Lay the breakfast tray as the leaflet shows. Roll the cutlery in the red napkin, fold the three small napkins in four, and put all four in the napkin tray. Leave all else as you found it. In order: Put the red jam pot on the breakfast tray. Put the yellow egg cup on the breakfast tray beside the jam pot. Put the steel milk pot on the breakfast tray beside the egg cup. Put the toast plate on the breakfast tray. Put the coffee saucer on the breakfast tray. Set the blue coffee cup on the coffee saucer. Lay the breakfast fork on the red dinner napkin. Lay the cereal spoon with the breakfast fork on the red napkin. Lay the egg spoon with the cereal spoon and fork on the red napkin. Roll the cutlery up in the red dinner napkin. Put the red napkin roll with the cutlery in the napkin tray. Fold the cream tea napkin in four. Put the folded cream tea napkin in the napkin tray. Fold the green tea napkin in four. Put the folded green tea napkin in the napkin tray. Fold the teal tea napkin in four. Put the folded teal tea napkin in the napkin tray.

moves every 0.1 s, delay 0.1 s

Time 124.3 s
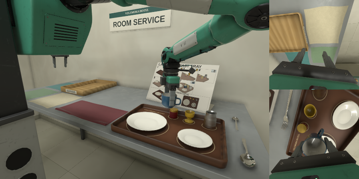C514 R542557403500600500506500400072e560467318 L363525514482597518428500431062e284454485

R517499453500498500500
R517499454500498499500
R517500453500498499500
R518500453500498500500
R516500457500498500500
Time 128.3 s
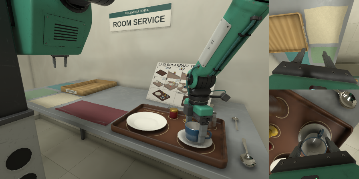C514 R556576368501600500512500401081e558446312 L363525514482597518428500431062e284454485

R499499499
hold
hold
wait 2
R499491500
R499481500
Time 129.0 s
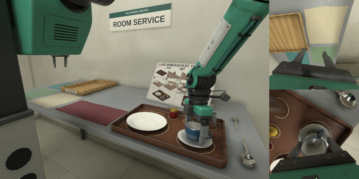C514 R555574368500600501512500401091e558445312 L363525514482597518428500431062e284454485

R500471500
R499466501500500500496
R500465508500502500500
R502470518500505500497
R504479531500509500500
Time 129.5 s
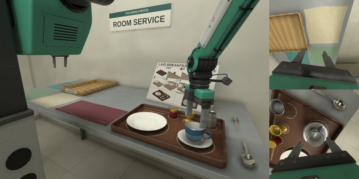C514 R556559372501600500509500400084e556432312 L363525514482597518428500431062e284454485

R506489539500512501497
R507495545500514501500
R507497548501514500497
R507497549501514499500
R507497549500514500497
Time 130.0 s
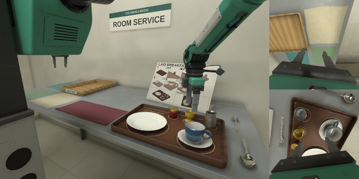C514 R560555395500600500485500401078e560454314 L363525514482597518428500431062e284454485

R507499547500514500500
R507501547500514500497
R508506545500513499500
R508511543501511499497
R508515538501510499500
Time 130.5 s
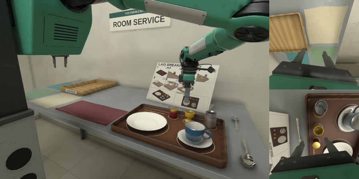C514 R565558420500600500462500408069e560484328 L363525515482597518428500431062e284454485

R508517533500509500497
R507517527500507500500
R506514521501506499497
R504511516501504499500
R503507511500503500497
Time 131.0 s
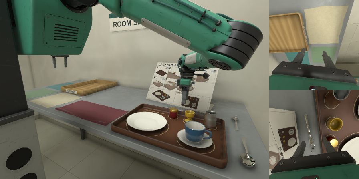C514 R569566434500600500450500413063e559497342 L363525515482597518428500431062e284454485

R501503505500502500500
R500500501501501499497
hold
R500499499500500500497
hold
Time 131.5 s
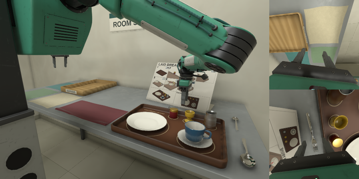C514 R569567435501600500448500414054e558498343 L363525514482597518428500431062e283454485

R500499500500500500497
hold
R499499499500500500497
hold
R500499499500499500497
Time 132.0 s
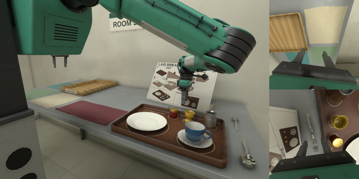C514 R569567435500600500448500414048e558498344 L363525514482597518428500431062e284454485

R500499499
R500499499500500500497
hold
R499499499500500500497
hold
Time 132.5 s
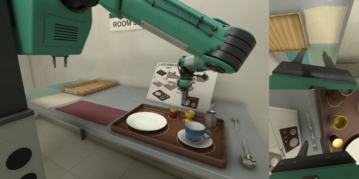C514 R569567435500600500449500414039e558498344 L363525515482597518428500431062e284454485

R499500499500500500497
R501505500
R503513501501499500497
R504519502
R503521502500498500497
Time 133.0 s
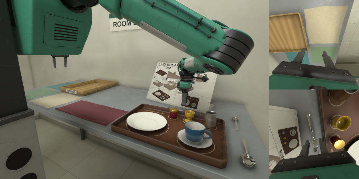C514 R570572436500600500450500414033e558500345 L363525515482597518428500431062e284454485

R502520502
R501517501
R500515500
R500513499
R500509498
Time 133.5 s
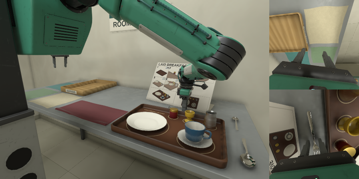C514 R571582437500600500451500413030e556504347 L363525515482597518428500431062e284454485

hold
hold
hold
R500499499500500500495
hold
R500499499500500500495
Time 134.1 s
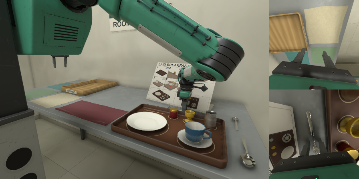C514 R571582437500600500451500413025e556504347 L363525515482597518428500431062e284454485

hold
R499499499500500500495
hold
R500500500500500500495
R500500500
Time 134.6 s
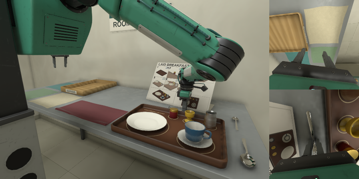C514 R571582437500600500451500413010e555504347 L363525515482597518428500431062e284454485

R499499499500500500497
hold
R500499499500500500497
hold
hold
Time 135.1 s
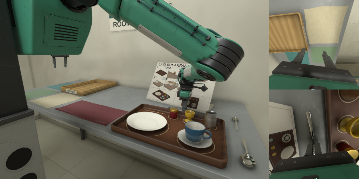C514 R571582437500600500451500413006e555504348 L363525514482597518428500431062e284454485

R499499499500500500504
hold
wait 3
R500490499
R500480499
R499470499
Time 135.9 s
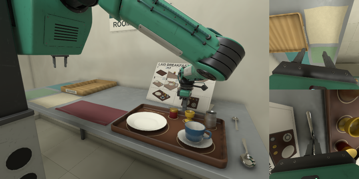C514 R571579437500600500451500413006e556502347 L363525515482597518428500431062e284454485

R497464499
R491463500501497500500
R484467502500494500500
R473478505500490500500
R465488508500485501500
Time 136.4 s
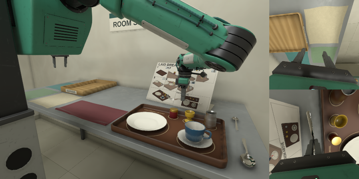C514 R564562438501600500458500409006e559497345 L363525514482597518428500431062e284454485

R459495509500483501500
R458497509500482500500
R457498509500482500500
R457497509500482500500
R456497510500482500500
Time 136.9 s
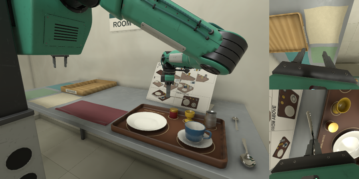C514 R543561443500600500490500401006e558501351 L363525515482597518428500431062e284454485

R457498509500483500500
R456498508499483501500
R457498507500482501500
R456499503500482501500
R455500499500483500500
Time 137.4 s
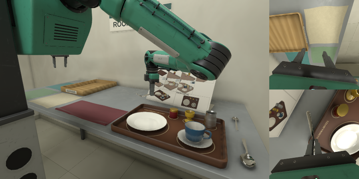C514 R520560448500600500522500402006e555506361 L363525515482597518428500431062e284454485

R455500494500483500500
R453500490500482500500e490514513
R453501487500482501500e488515512
R452501486500482501500
R453502486500483500500
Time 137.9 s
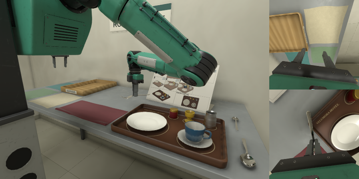C514 R495560444500600500552500414006e550513368 L363525515482597518428500431062e283454485

R453502485500483500500
R452502485500482500500
R453501486499482501500
R457501487499484501500e488506526
R461501487500486500500e491501528
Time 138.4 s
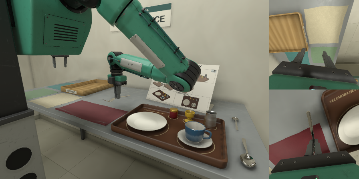C514 R471561437500600500576500434006e543520378 L363525515482597518428500431062e284454485

R467501489500488500500e493498527
R473501491500490501500e494497525
R480500493500492501500e495498519
R486500495500495500500
R493499496500497500500
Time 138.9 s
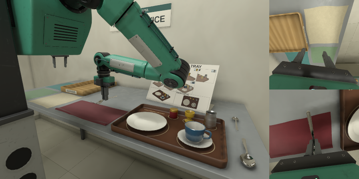C514 R458562433500600500585500448006e539519389 L363525515482597518428500431062e284454485

hold
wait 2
R500500499
hold
hold
R501500498
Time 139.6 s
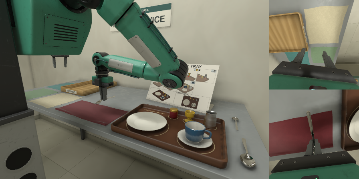C514 R457562433500600500586500449006e539520390 L363525515482597518428500431062e284454485

hold
hold
R500500499
hold
R500504499
R500511497
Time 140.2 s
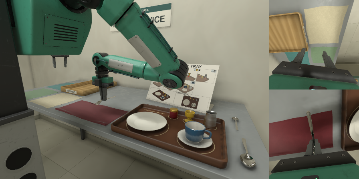C514 R457563433500600500586500449006e539520389 L363525515482597518428500431062e284454485

R500518496
R501524496
R501525496
R501522496
R500517497500501500500
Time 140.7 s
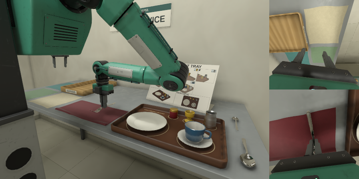C514 R457575432500600500586500449006e539522386 L363525515482597518428500431062e284454485

R500514497
R500512498500500500500
R501510499
R501507499
R501504499
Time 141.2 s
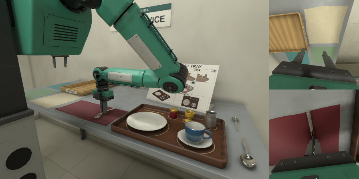C514 R457581431500600500586500449006e538523384 L363525515482597518428500431062e284454485

R500501499
hold
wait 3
R500498499
hold
hold
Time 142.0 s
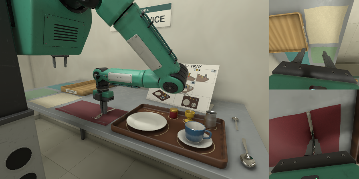C514 R457581431500600500586500449006e538523384 L363525515482597518428500431062e284454485

hold
R501500499500500500516
hold
hold
hold
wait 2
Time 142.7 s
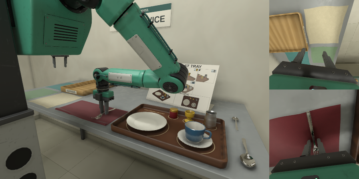C514 R457581432500600500586500449022e538523384 L363525515482597518428500431062e284454485

R500492499
R500485499
R500480499e501498502
R500480499
R500483498
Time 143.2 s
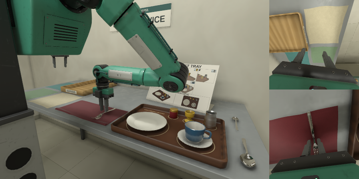C514 R457575432500600500586500449022e538522385 L363525515482597518428500431062e284454485

R500487499
R501493499
hold
hold
hold
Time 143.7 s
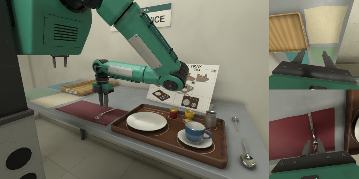C514 R457571431500600500586500449022e539521386 L363525515482597518428500431062e284454485

R503491497500503500500
R506481496500507500500
R511473494500510500500
R515470492500513500500e514487496
R521475489500516500500e520481493
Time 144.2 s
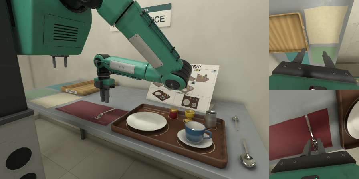C514 R461561429500600500578500437022e542518384 L363525515482597518428500431062e284454485

R525483487500518500500e521482482
R528492484500519500500
R529496482500519500503
R529498482500519499500
R529499483500519499500
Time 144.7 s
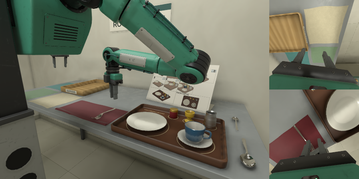C514 R476556422500600500552500415025e552510369 L363525515482597518428500431062e284454485

R529499483500518500500
R530498483500519500500
R529498483501519500500
R529499483501519500500
R529498483500518500500
